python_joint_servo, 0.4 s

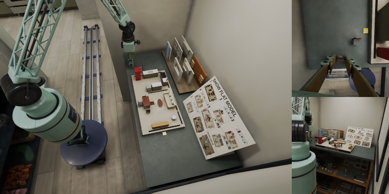R joints -27 43 112 0 26 42, 667 332 43, 0 0 -100, -25 -97 0, 42. Torso joints 176. Base. Camera 540 -605 949, 14 52 -84, 96 -28 -1
arm.servo_j([-0.480, 0.752, 1.947, 0.003, 0.445, 0.731])
arm.gripper.move(0.042)
torso.move(0.176)
base.move(0.000, 0.000, 0.000)

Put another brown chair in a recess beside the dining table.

arm.servo_j([-0.479, 0.757, 1.951, 0.003, 0.433, 0.731])
